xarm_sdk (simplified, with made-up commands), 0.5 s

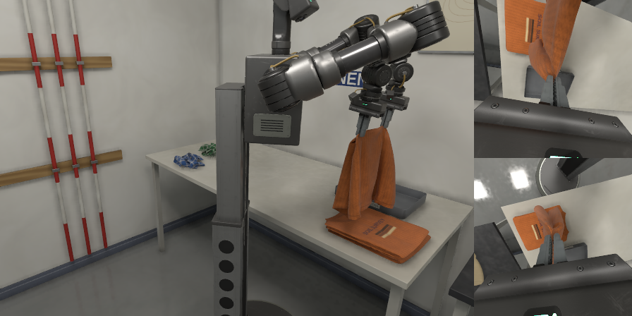R 348 32 447, -11 7 -99, -80 58 13, 5. L 464 194 447, -11 8 -99, -80 58 13, 3. Base. Camera 125 -1171 736, -18 93 -32, 98 19 1
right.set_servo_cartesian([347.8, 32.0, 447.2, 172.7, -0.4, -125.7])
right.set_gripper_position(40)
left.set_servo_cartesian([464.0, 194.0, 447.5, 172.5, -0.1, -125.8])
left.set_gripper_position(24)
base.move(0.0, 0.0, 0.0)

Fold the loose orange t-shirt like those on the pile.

right.set_servo_cartesian([303.3, 86.9, 447.2, 164.7, 0.1, -125.8])
right.set_gripper_position(34)
left.set_servo_cartesian([420.0, 248.7, 447.3, 164.7, 0.1, -125.9])
left.set_gripper_position(19)
base.move(0.1, 0.0, 0.0)
